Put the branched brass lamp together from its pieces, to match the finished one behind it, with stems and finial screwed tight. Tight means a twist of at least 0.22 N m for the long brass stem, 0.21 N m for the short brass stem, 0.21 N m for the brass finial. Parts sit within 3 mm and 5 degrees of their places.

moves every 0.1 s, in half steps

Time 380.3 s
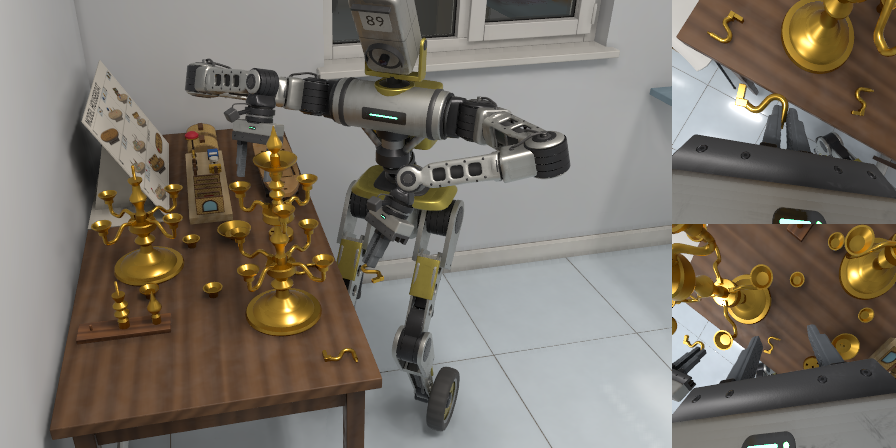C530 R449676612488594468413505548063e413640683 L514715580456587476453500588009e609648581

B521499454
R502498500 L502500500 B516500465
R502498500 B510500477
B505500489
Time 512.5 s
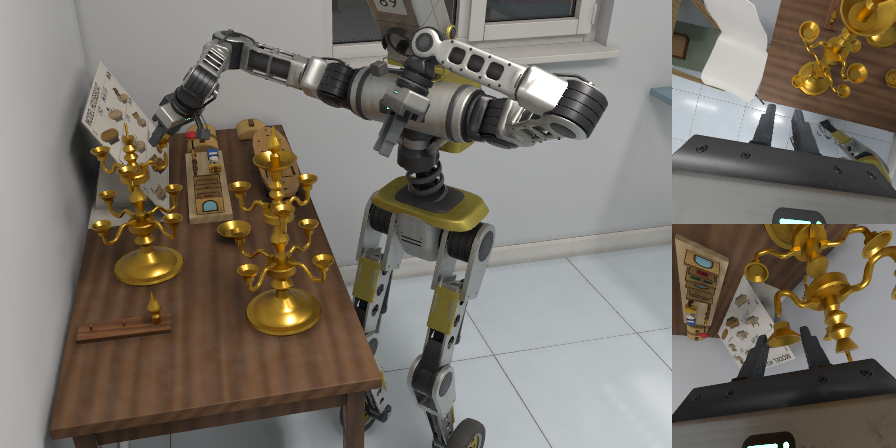C530 R395660631443575534449500414044e431621684 L521636557458588476475515596024e602605531

hold
hold
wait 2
R504504498496500504500
R506510497495500507500
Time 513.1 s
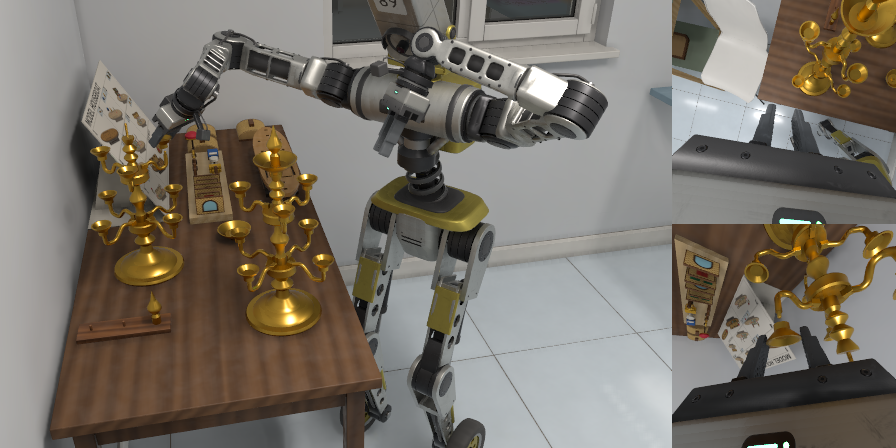C530 R395660631442574533449498414044e431621685 L521636557458588476475515596024e602605531

R506512499494500505500
R502512500
R500516500
R500520500
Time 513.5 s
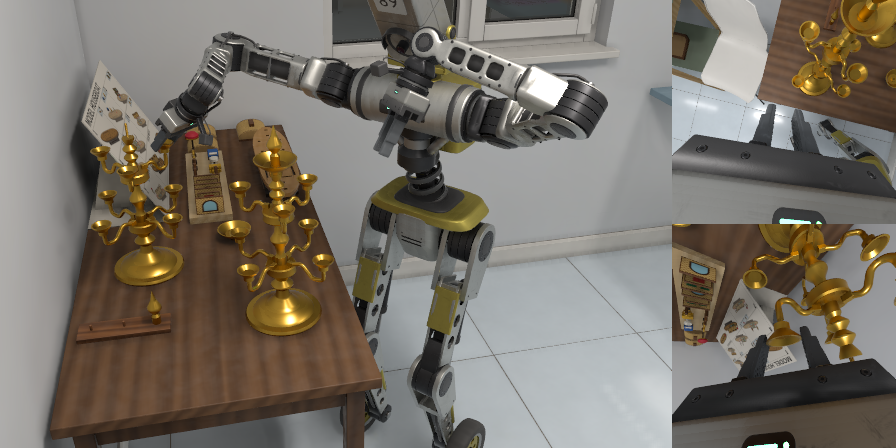C530 R395663631440574532449495414044e431623686 L521636557458588476475515596024e602605531

hold
R500504500
hold
hold
R500502500500500500540
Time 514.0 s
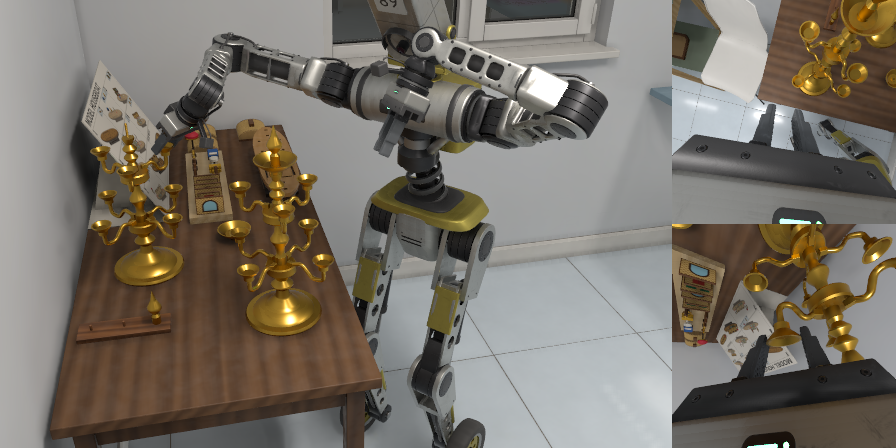C530 R395665631440574532449495414044e431623686 L521636557458588476475515596024e602605531

R500502500500500500540
R500502500500500500540
R500500500500500500525
hold
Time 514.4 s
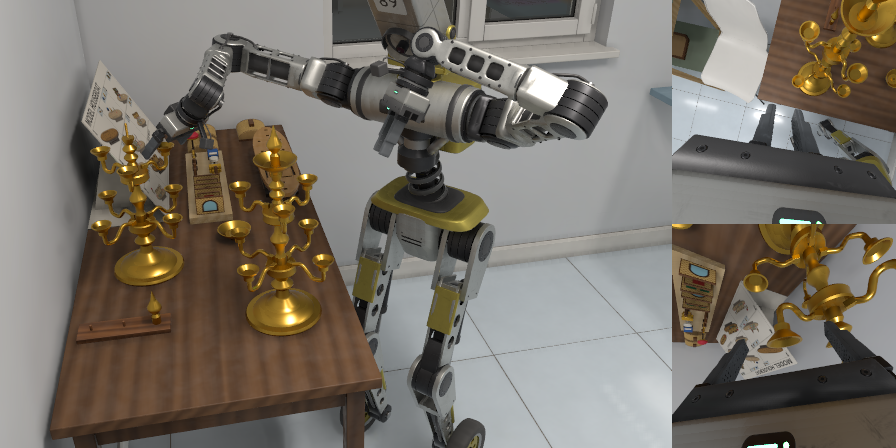C530 R395665631440574532449495414108e431623686 L521636557458588476475515596024e602605531

hold
R502494498
R506480495
R515476490500504498500
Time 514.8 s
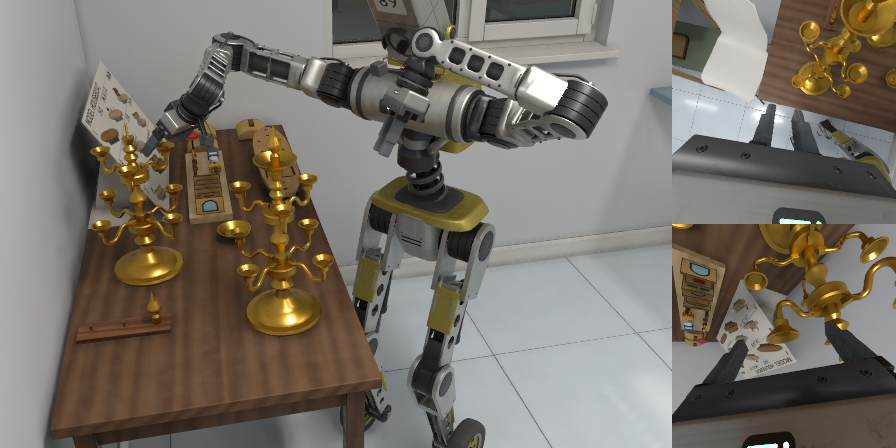C530 R396662630440574532448495414108e431623685 L521636557458588476475515596024e602605531

R529484485496510496500
R540516478491516495500
R548560475485524494500
R552590476481532492500e491506469
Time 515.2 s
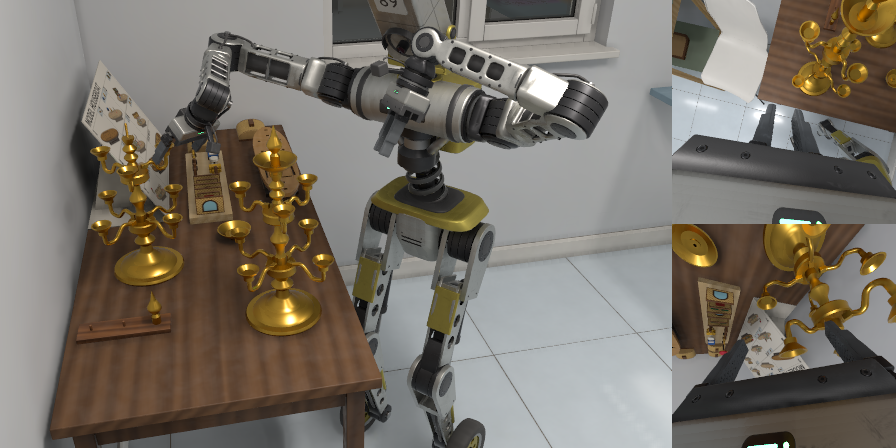C530 R405670625448579534436491423108e429621680 L521636557458588476475515596024e602605531

R556600480479536490500e491512473
R557600492479538488500e492520483
R559598508481540488500
R555592528487542489500
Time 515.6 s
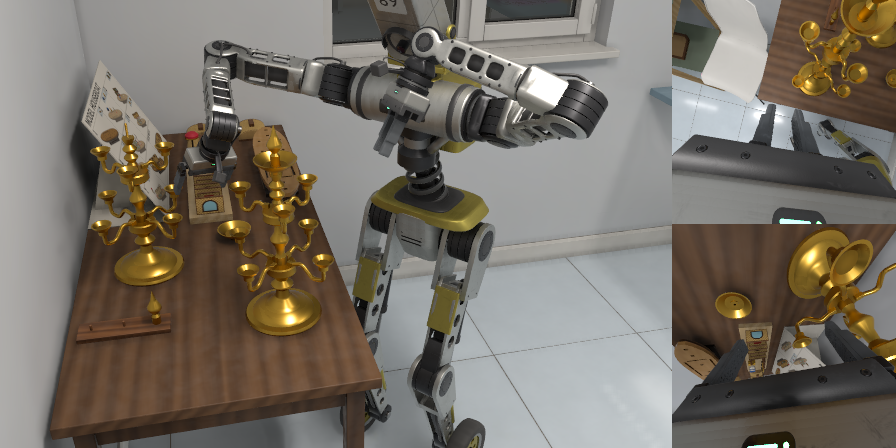C530 R418691625465587535416487447108e428625675 L521636557458588476475515596024e602605531

R550588549495542489500
R543582564501540488500
R536578574505538489500
R528572575507534491500
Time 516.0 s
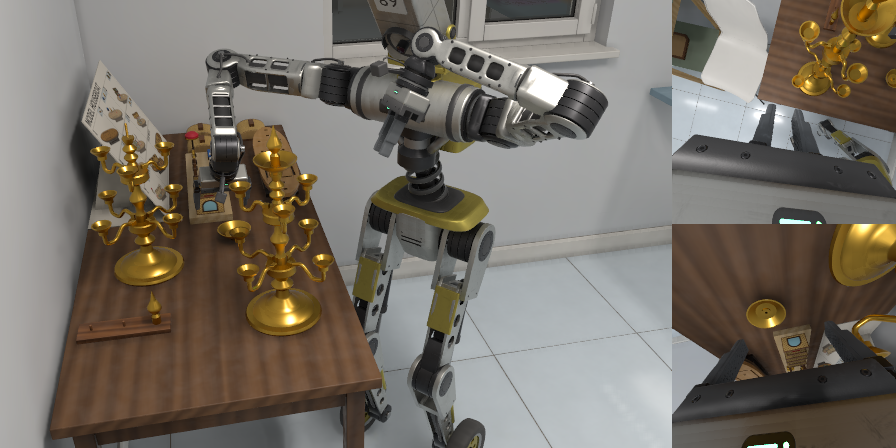C530 R426706637481588543405494470108e428632681 L521636557458588476475515596024e602605531

R522568572507530491500
R517560561505526493500
R511552545504520496500e506526521 Le502500500
R505538528502512498500e506522513
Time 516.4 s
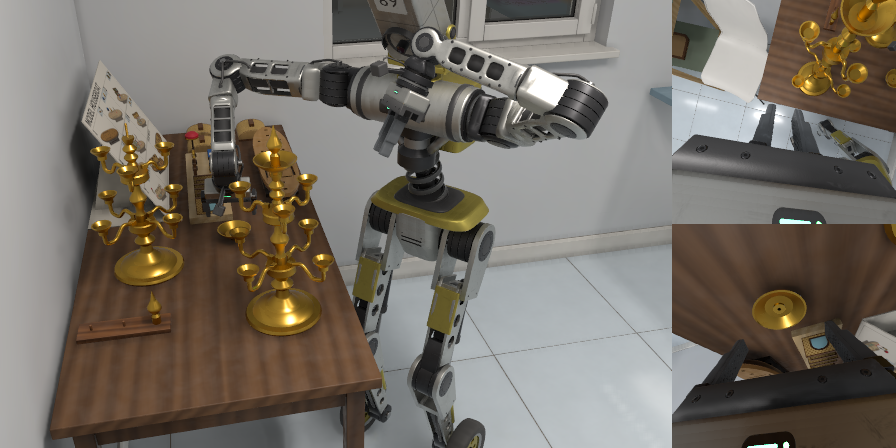C530 R430721651495587549400500491108e430638687 L521636557458588476475515596024e602605531

R502526516502506500500
R501514506500504500500
hold
R500500500
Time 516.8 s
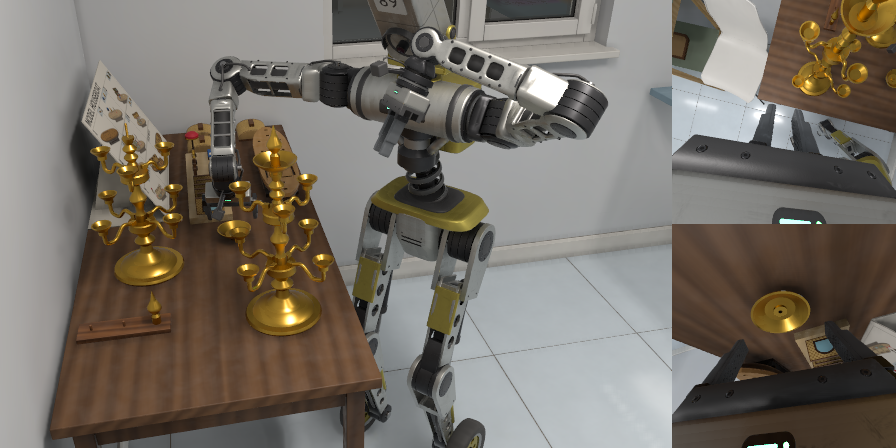C530 R430723652496587550400500493108e430639687 L521636557458588476475515596024e602605531

hold
hold
R500512500
R500528500
R500540502
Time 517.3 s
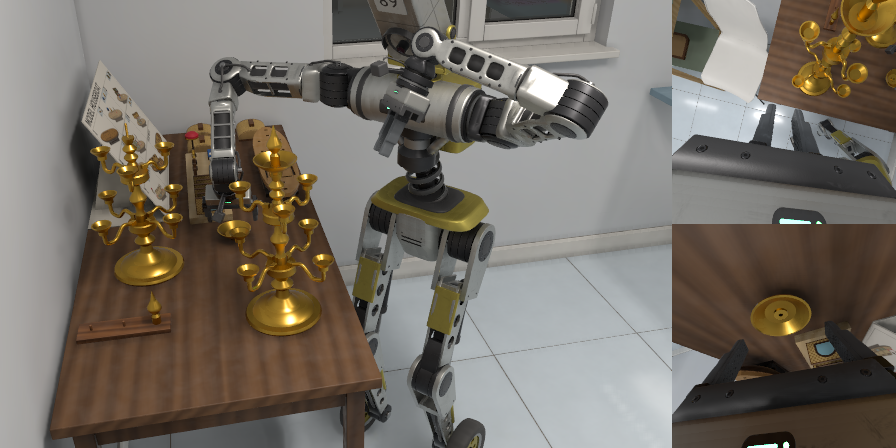C530 R430726652496587550400500493108e430640686 L521636557458588476475515596024e602605531

R500546504e496518482
R499540506e499520490
R499530506
R500516504
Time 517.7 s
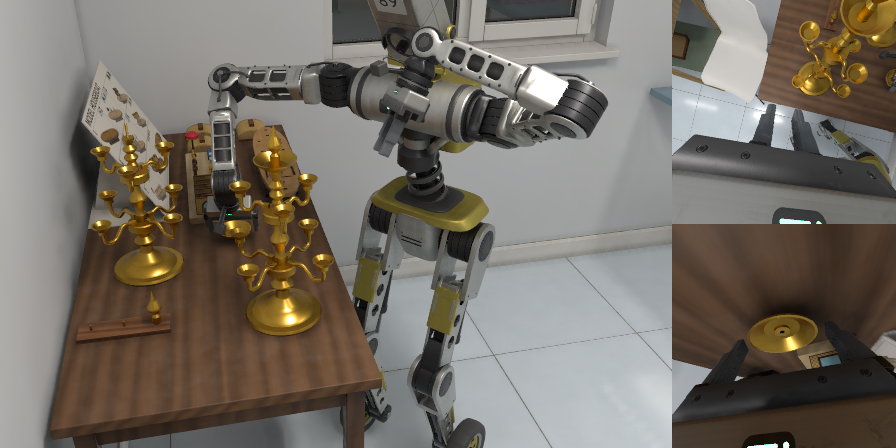C530 R429735654497587550400500493108e429643684 L521636557458588476475515596024e602605531

hold
R500500500
hold
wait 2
R500500500500500500460
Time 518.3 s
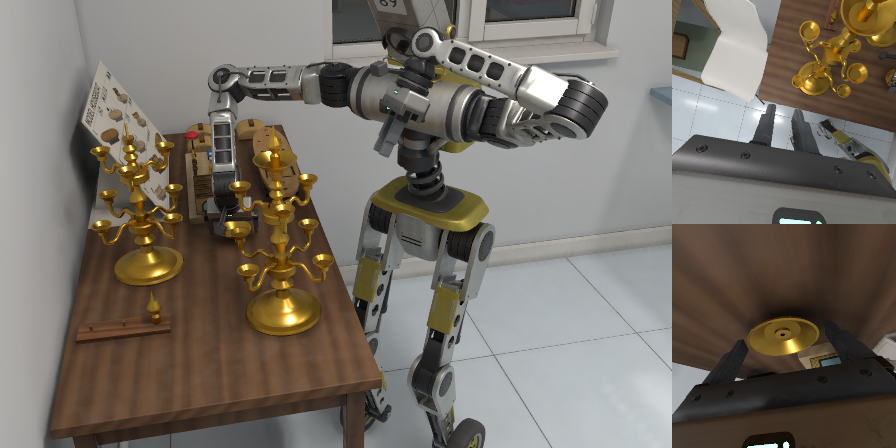C530 R430735654496587550400500493108e429643684 L521636557458588476475515596024e602605531

R500500500500500500460
R500500500500500500460
R500500500500500500490
R500500500500500500490
R500500500500500500490
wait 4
R500488496
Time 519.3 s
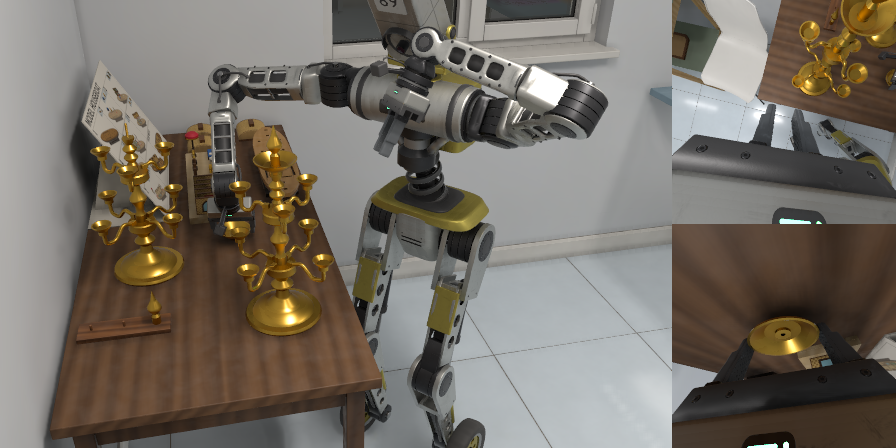C530 R430735654496587550400500493088e429643684 L521636557458588476475515596024e602605531

R501476492
R500460484500496500500
R499446474498492498500
R497430458494486499500
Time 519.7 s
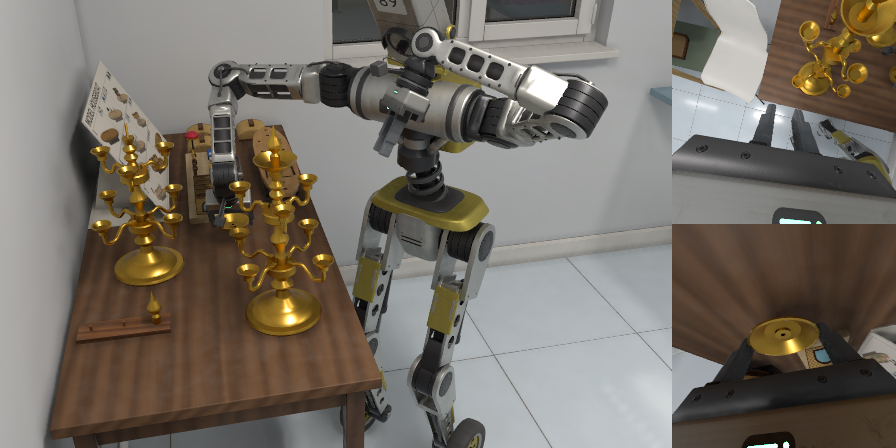C530 R429726649495588548401501489088e429641685 L521636557458588476475515596024e602605531

R494420444492482497500
R491414437490480497500
R487414435485478496500
R483416435483476496500
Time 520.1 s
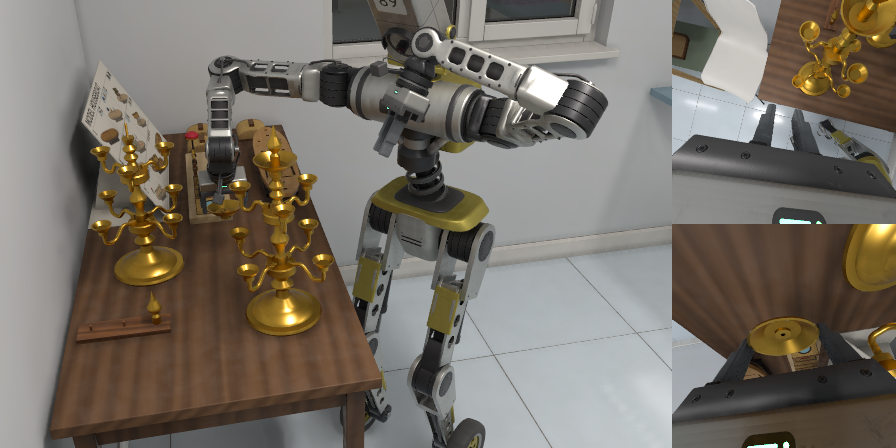C530 R427708636491592538404501473088e429638684 L521636557458588476475515596024e602605531

R481416436483476496500
R477414438484474498500e498472482
R471414441486474500500
R468412443488474501500
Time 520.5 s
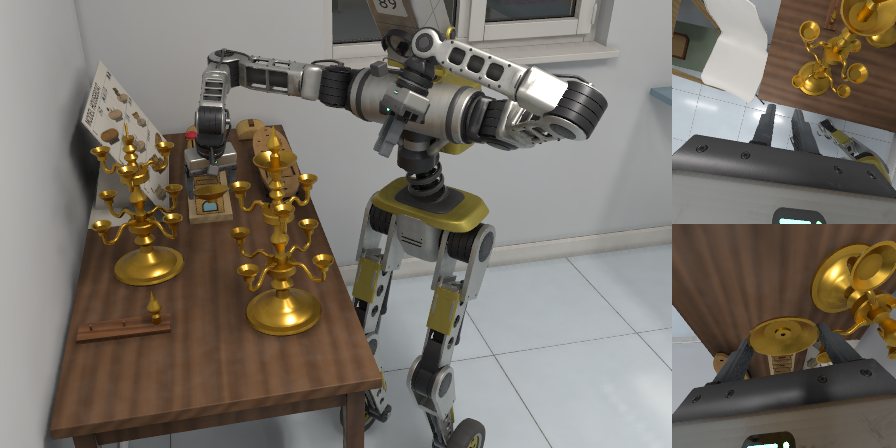C530 R422689623486596525411499455088e428632682 L521636557458588476475515596024e602605531

R464412448490472503500
R458412450492472505500
R455412455496472504500
R453412459501474506500
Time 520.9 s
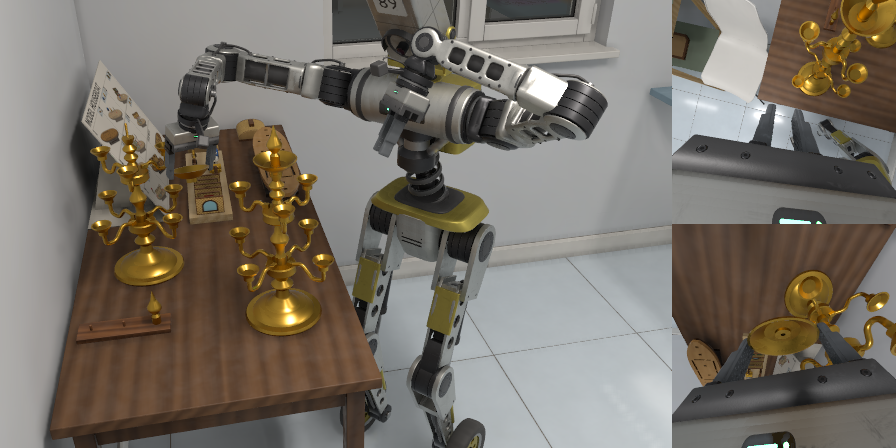C530 R414673613480596518421495440088e428627676 L521636557458588476475515596024e602605531

R450410463503474510500
R446410470507476511500e503452457
R445410474511476511500e512434460
R442412480513476511500e520424464
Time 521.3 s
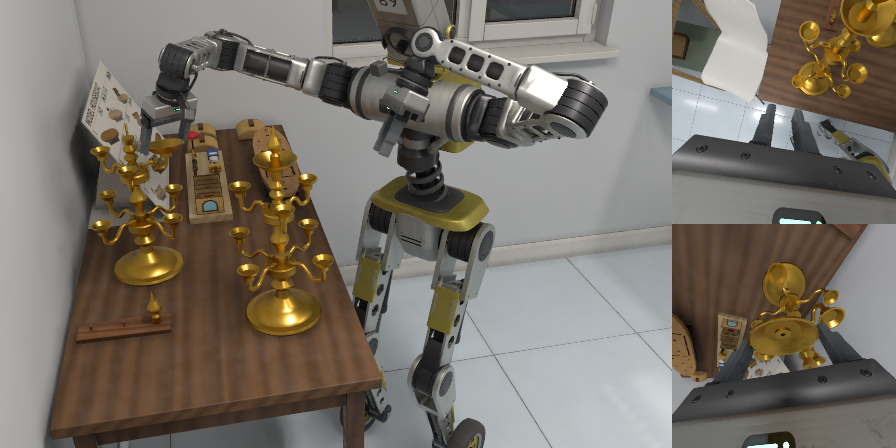C530 R401651606470593519435494424088e429616667 L521636557458588476475515596024e602604531

R437412491513478511500e523434467
R430414506513480511500
R430422522513480511500
R432442540511482509500
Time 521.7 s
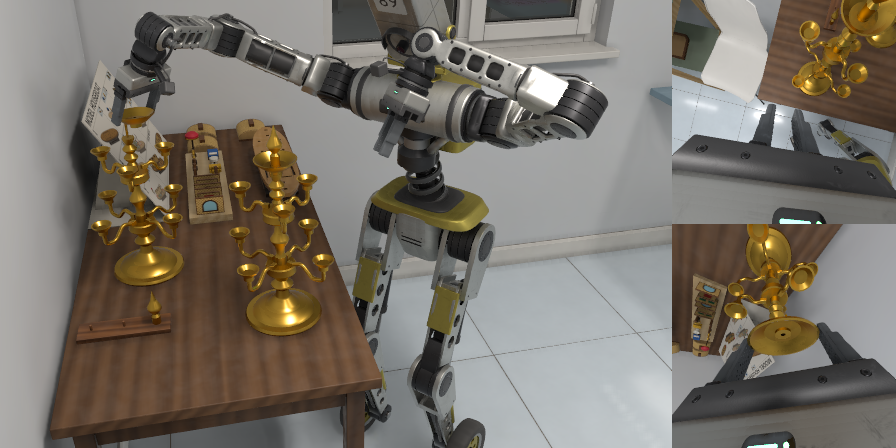C530 R388636607461590522446497416088e432606661 L521636557458588476475515596024e602605531

R439462551509484507500
R453494549505488506500
R470514538502490504500
R486520522502494502500
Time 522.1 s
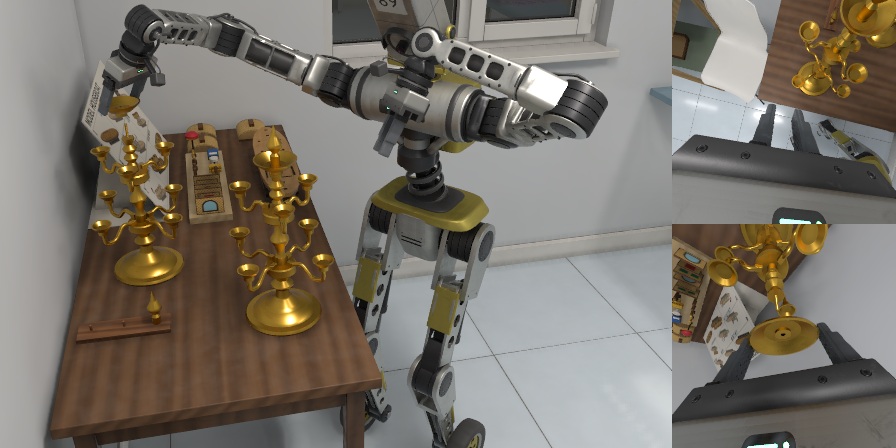C530 R378633617456587521455499411088e432607667 L521636557458588476475515596024e602605531

R497516506
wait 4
R500498500
hold
hold
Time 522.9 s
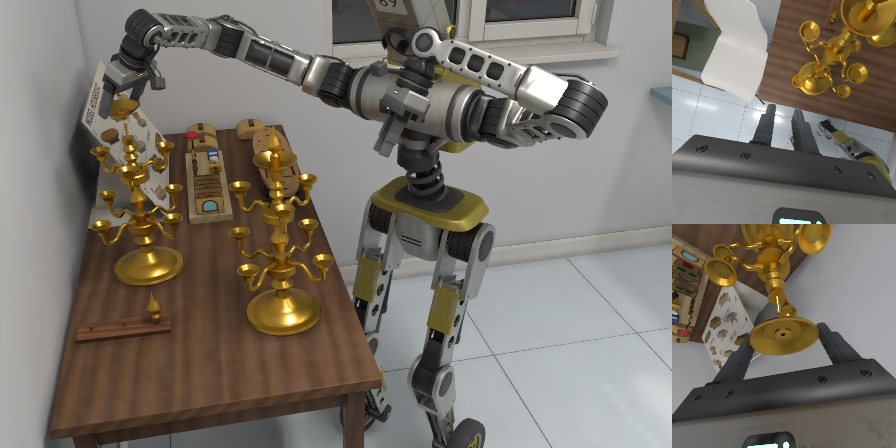C530 R377636618455587521456499410088e431609669 L521636557458588476475515596024e602605531

hold
R510504497
R515508494
R511510495502498500500
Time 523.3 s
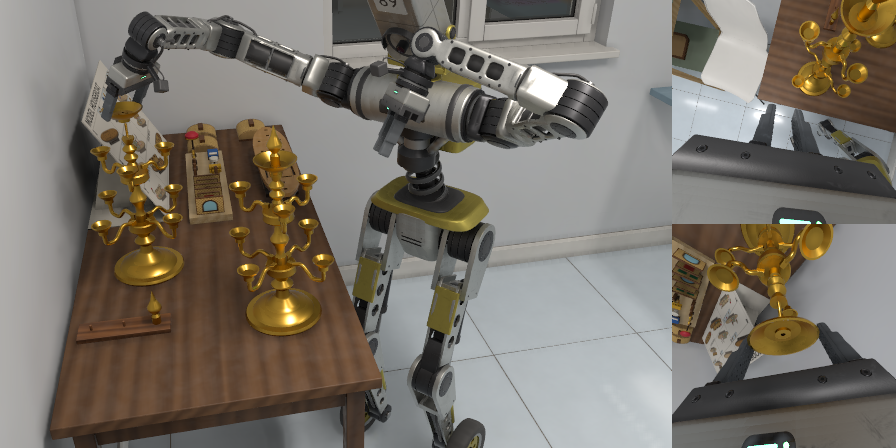C530 R379637617455587521456500410088e431609669 L521636557458588476475515596024e602605531

R504510498
R500512500500500500500
R500510500
R502506500
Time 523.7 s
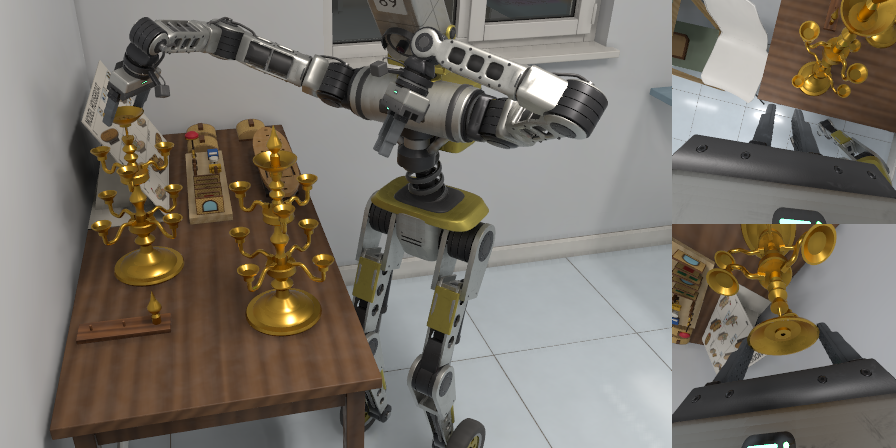C530 R379639617455587522456500410088e431610669 L521636557458588476475515596024e602605531

hold
hold
hold
R500512500
R500526500
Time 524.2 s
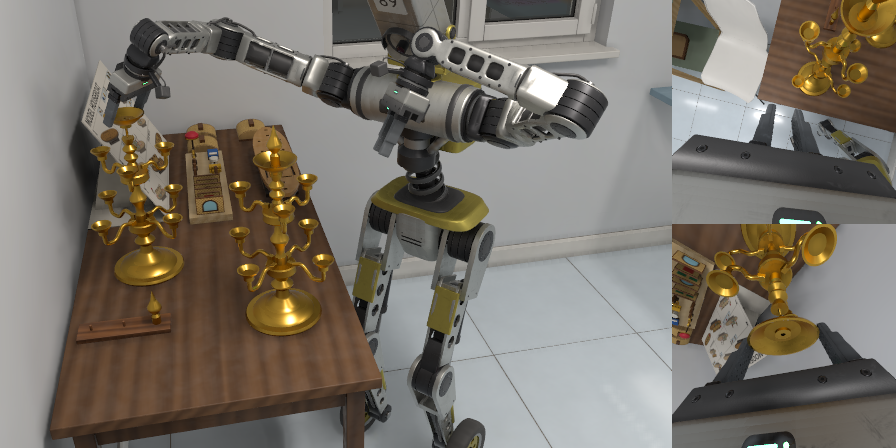C530 R379641617455587521456500410088e431611670 L521636557458588476475515596024e602605531

R500532500
R500528500
R502516500
hold
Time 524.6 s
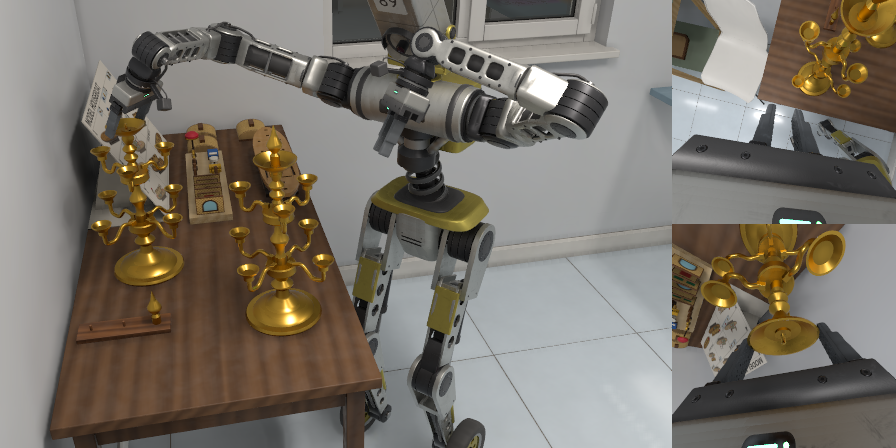C530 R379646617455587522456500410088e430613671 L521636557458588476475515596024e602605531

hold
hold
R500502500500500500520
hold
hold
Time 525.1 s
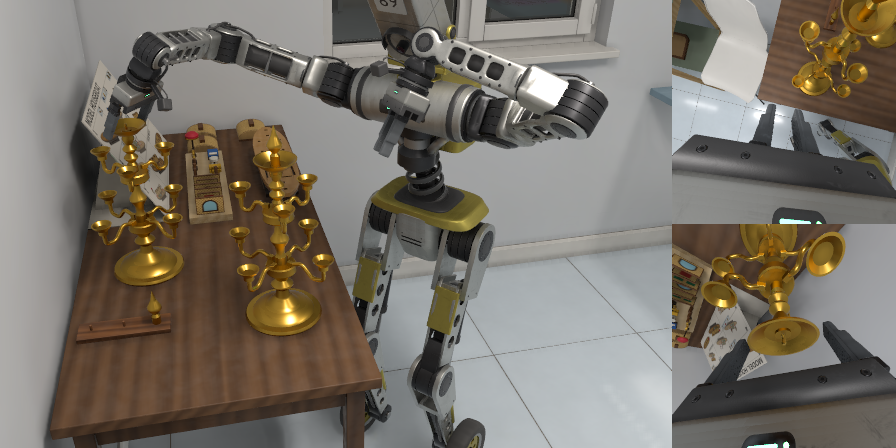C530 R379647617455587522456500410108e430613671 L521636557458588476475515596024e602605531

hold
R500496500
R504484500
R511472493500498500500
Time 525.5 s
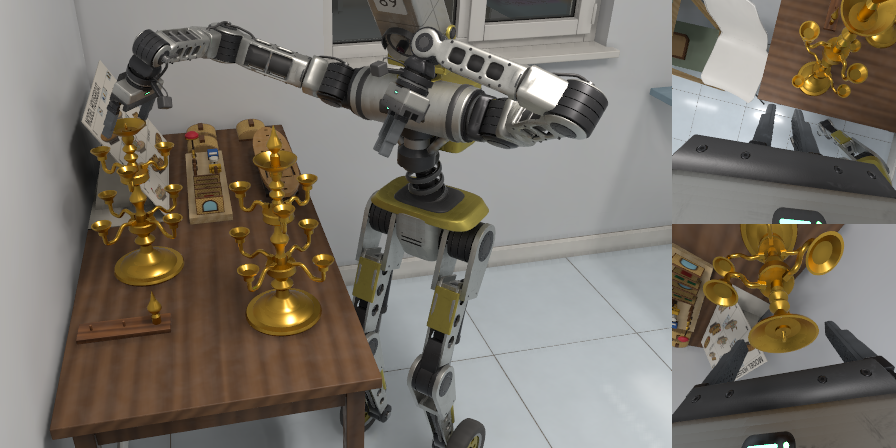C530 R380645617455587522456500410108e430613671 L521636557458588476475515596024e602605531

R522466483500494498500
R535474468499490494500e506478483
R552496446499486492500e505480475
R565516429497482492500
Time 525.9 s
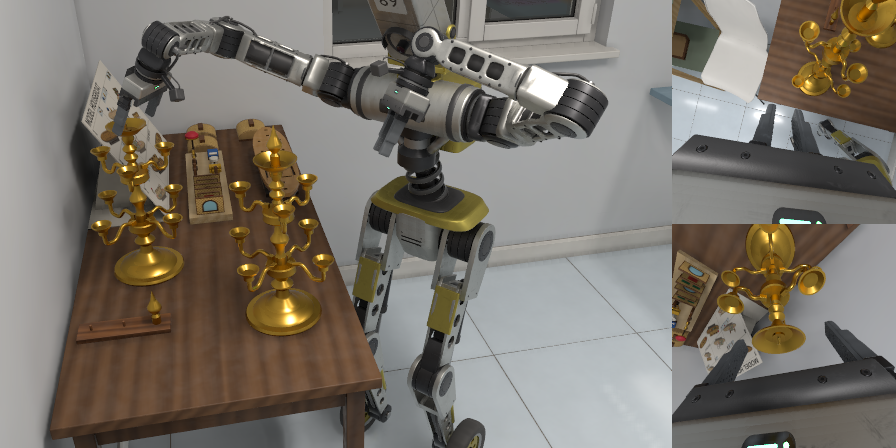C530 R389641608457589517464501407108e431609667 L521636557458588476475515596024e602604531

R564528419497480490500
R557532415495478489500
R547534410495476489500
R534538408495474490500
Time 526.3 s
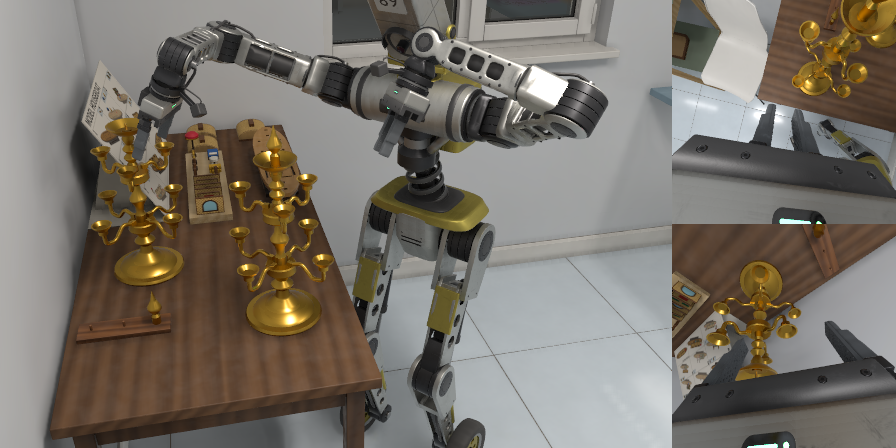C530 R400648589462592507481500402108e431609657 L521636557458588476475515596024e602605531

R520552411495474490500
R510566422495474490500
R503580435497474492500
R498588444497472494500
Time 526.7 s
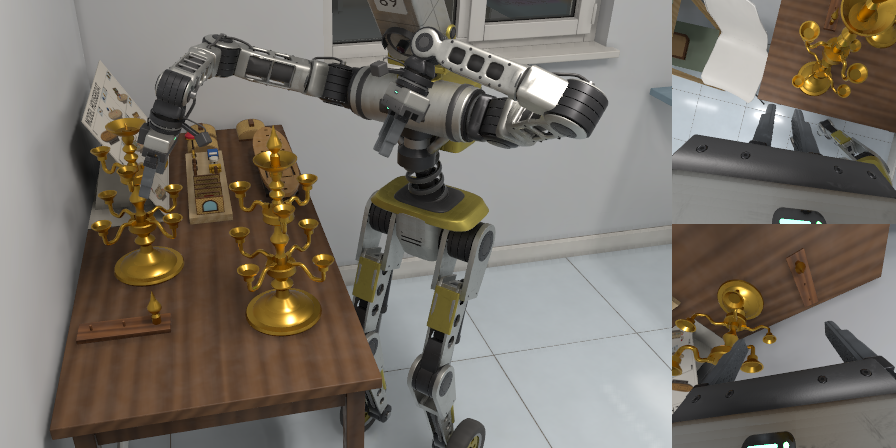C530 R403663573467594499500499400108e431614646 L521636557458588476475515596024e602604531

R495592452499472494500e497538468
R493594458501472494500e500534468
R492596463502474496500e500540468
R492596465502474498500
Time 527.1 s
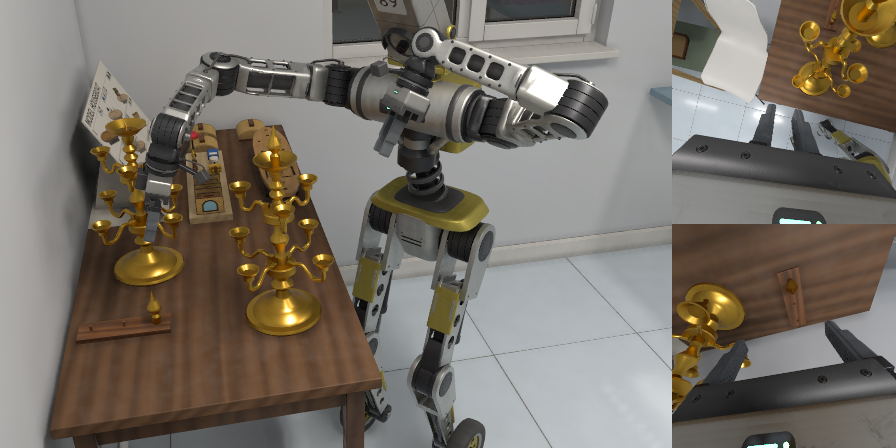C530 R401684564472596494520499402108e431622639 L521636557458588476475515596024e602605531

R492598467504474498500
R493596471502476498500
R493590475500480498500
R492580481500484498500
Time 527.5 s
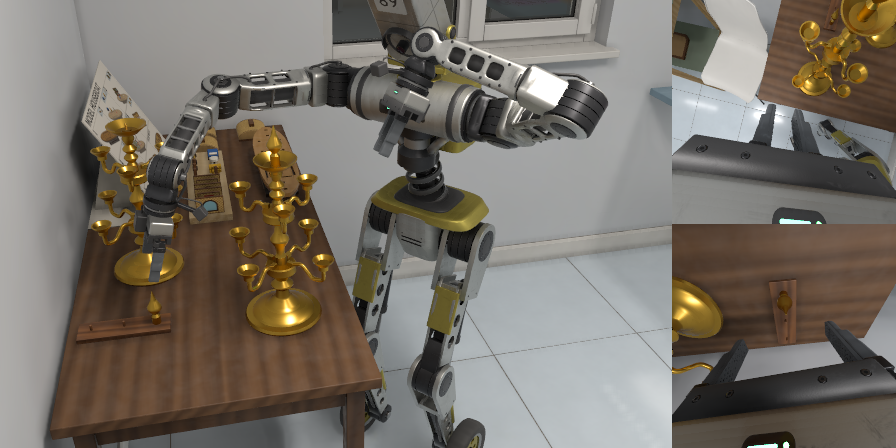C530 R400704558475596491536500407108e432633632 L521636557458588476475515596024e602605531

R492566485500488498500
R495548490500492500500
R498530496500496500500
R498516498
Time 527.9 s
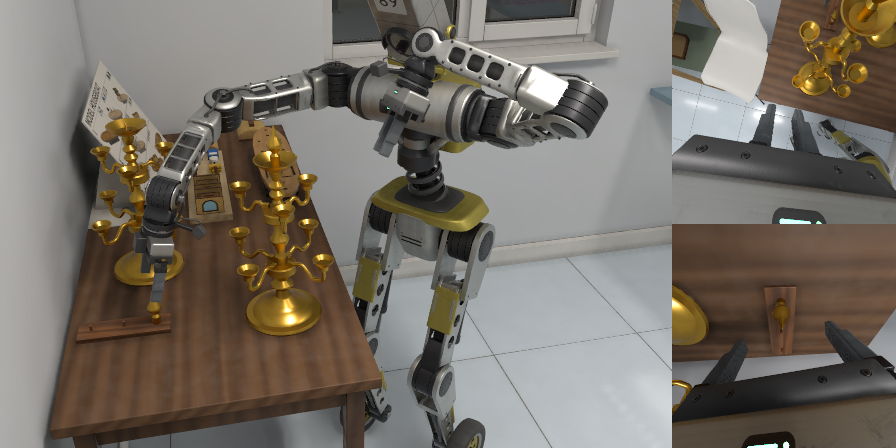C530 R399713556476597490541500409108e434640628 L521636557458588476475515596024e602605531

R498506498
hold
hold
R500512502500500500460
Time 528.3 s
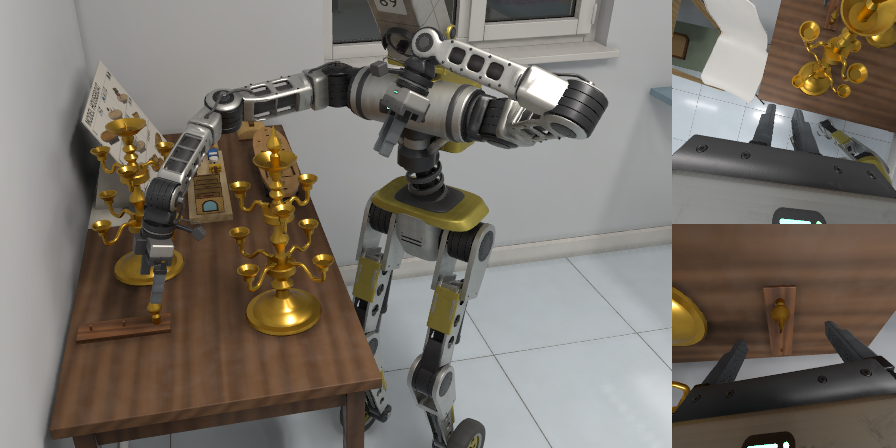C530 R399714556476597489541500409108e435640627 L521636557458588476475515596024e602605531

R502526502500500500460
R502538502500500500460
R500542500500500500475
R500546500
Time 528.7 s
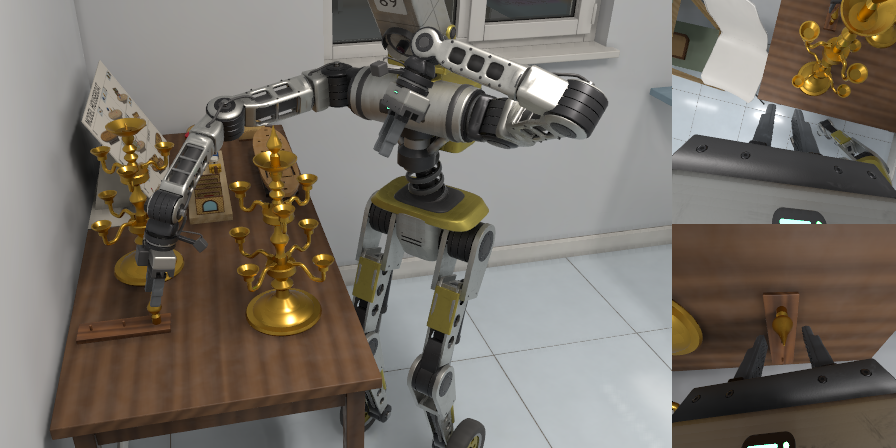C530 R399722556477597490541500409050e435644626 L521636557458588476475515596024e602605531

R500544500
R498538500
R498528498
R500514498
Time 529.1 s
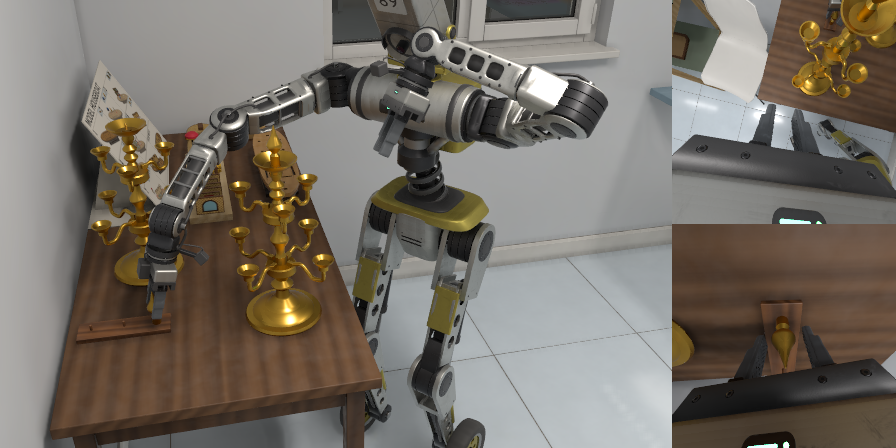C530 R399730556477597490541500409050e438650624 L521636557458588476475515596024e602605531

hold
R500500500
hold
R500500500500500500460
R500500500500500500460
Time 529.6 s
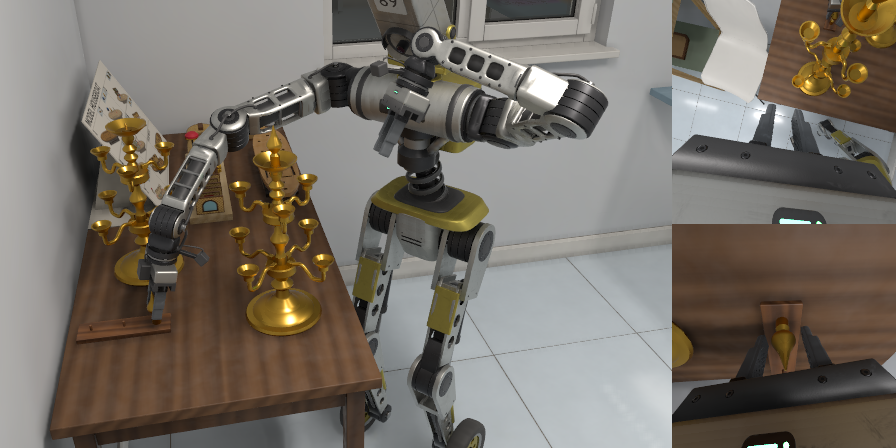C530 R399730556476597490541500409047e438650624 L521636557458588476475515596024e602605531

R500500500500500500468
hold
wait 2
R500480500
R500458500
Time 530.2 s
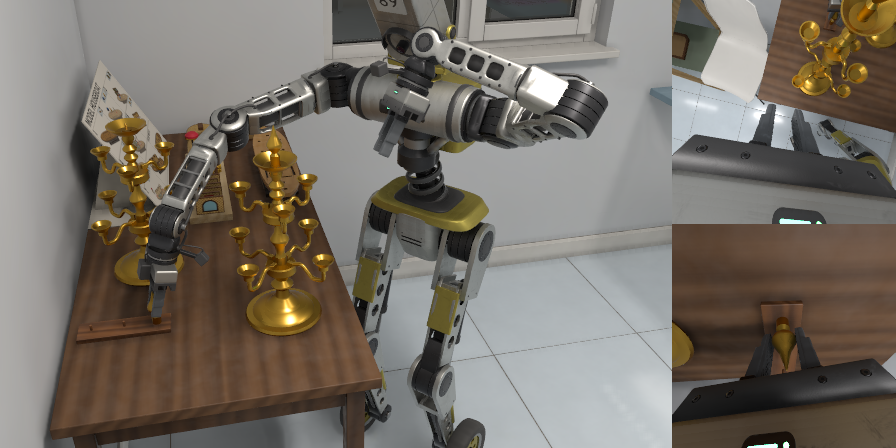C530 R399729556477597490541500409031e437649624 L521636557458588476475515596024e602605531

R498444502
R501438508
R500420514
R498404520
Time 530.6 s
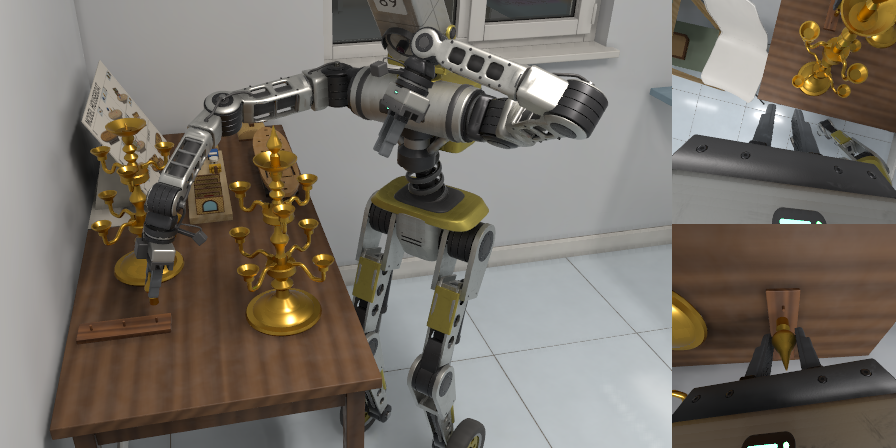C530 R399717557476597490541500409031e434641629 L521636557458588476475515596024e602605531

R497396526500500498500
R497396528e486440540
R495398529500500496500
R495398531
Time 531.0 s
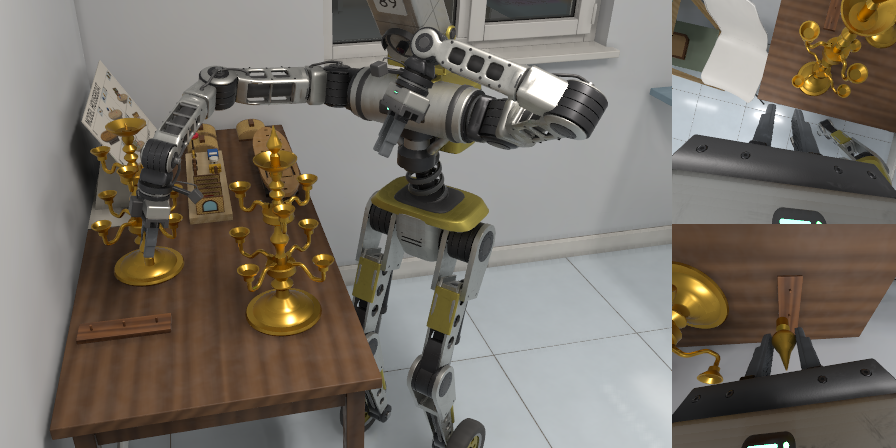C530 R398695563477597489541499409031e430629638 L521636557458588476475515596024e602605531

R493398531
R493398531502500498500
R489398531
R488398534
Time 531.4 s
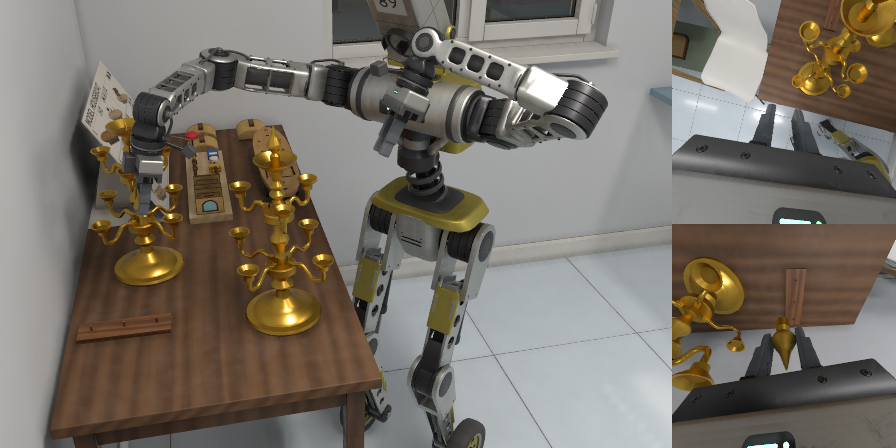C530 R397674570479597489541499409031e430620645 L521636557458588476475515596024e602605531

R484400534
R480402534
R474406539
R469410548
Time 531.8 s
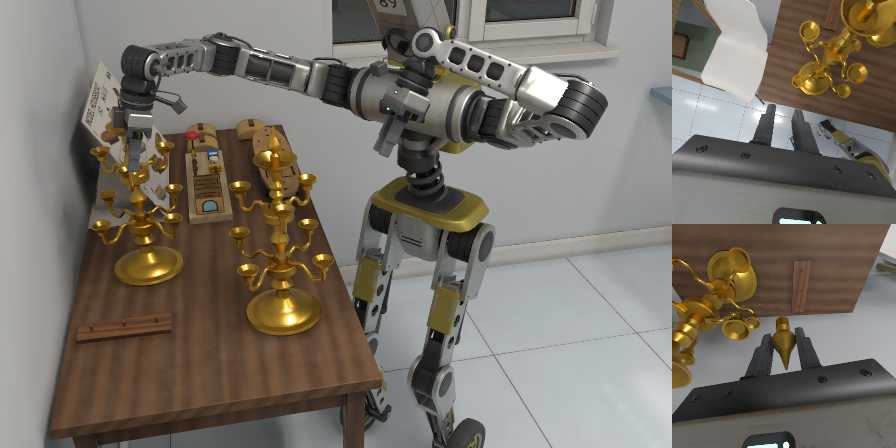C530 R392650578479597489541499409031e431613649 L521636557458588476475515596024e602605531

R464420560500502502500
R463432570500502504500
R465444580500500504500
R465454588e502486556
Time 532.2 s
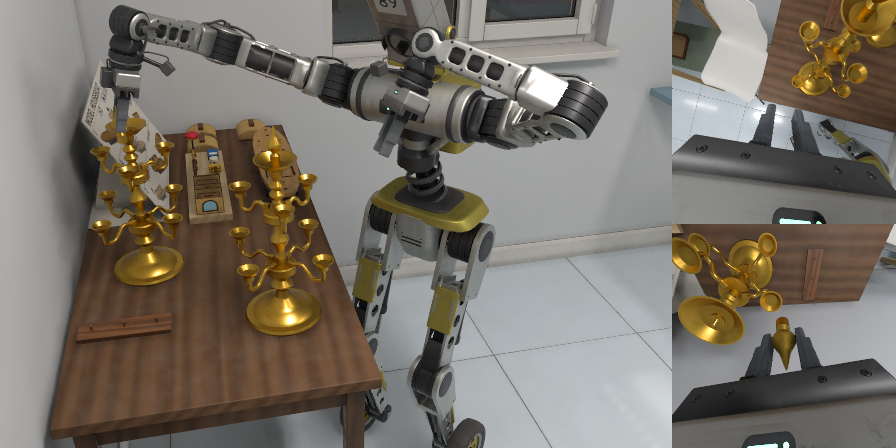C530 R384635593477597490541500409031e432609656 L521636557458588476475515596024e602605531

R470468590
R475480583500500502500
R481496568
R486506552
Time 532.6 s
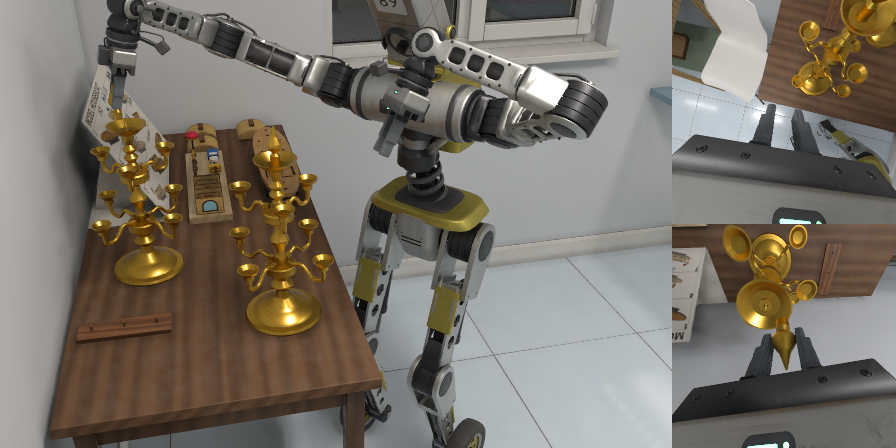C530 R378630611476597489541500409031e431609668 L521636557458588476475515596024e602605531

R491512531
R498512514
R500508504
hold
